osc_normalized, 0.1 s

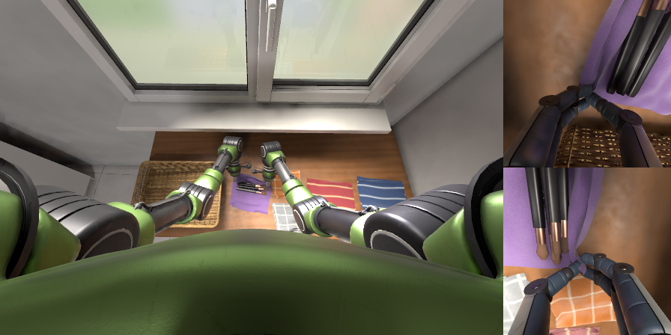R 400 -85 44, 5 0 -100, 100 0 5, 0, tips 0 -13 143, 12 -1 145, -12 -2 144. L 427 85 35, 2 0 -100, -100 0 -2, 0, tips 0 7 145, 12 -1 146, -12 -2 147. Base. Head 0 69. Camera 90 0 1016, 36 0 -93, 0 -100 0

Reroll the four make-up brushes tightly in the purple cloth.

[-0.009, 0.000, 0.004, 0.000, -0.010, -0.001, 1.00, 0.000, 0.000, 0.000, 0.000, 0.000, 0.000, 0.000, 0.000, 0.000, -0.012, 0.003, 0.010, 0.000, -0.006, 0.000, 1.00, 0.000, 0.000, 0.000, 0.000, 0.000, 0.000, 0.000, 0.000, 0.000, 0.000, 0.000, 0.000, 0.000, 0.000]
